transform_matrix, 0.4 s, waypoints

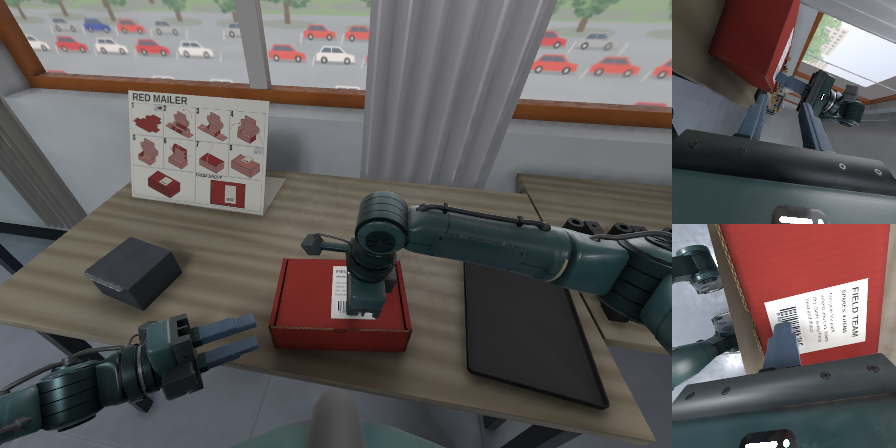R 404 -29 88, 7 13 -99, 100 -3 7, 0. L 341 133 114, 45 -88 -14, 16 -7 98, 40. Base. Head 0 41. Camera 113 0 534, 75 0 -66, 0 -100 0
right matrix: 0.017 0.997 0.071 0.404 0.991 -0.027 0.132 -0.029 0.134 0.068 -0.989 0.088; gripper: 0.000
left matrix: 0.880 0.162 0.446 0.341 0.461 -0.075 -0.884 0.133 -0.110 0.984 -0.141 0.114; gripper: 0.040
base: 0.000 0.000 0.000
head: 0.001 0.721

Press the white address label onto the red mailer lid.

right matrix: 0.018 0.998 0.063 0.400 0.991 -0.026 0.130 -0.059 0.131 0.060 -0.990 0.137; gripper: 0.040
left matrix: 0.880 0.162 0.446 0.341 0.461 -0.075 -0.884 0.132 -0.110 0.984 -0.141 0.114
head: -0.002 0.721
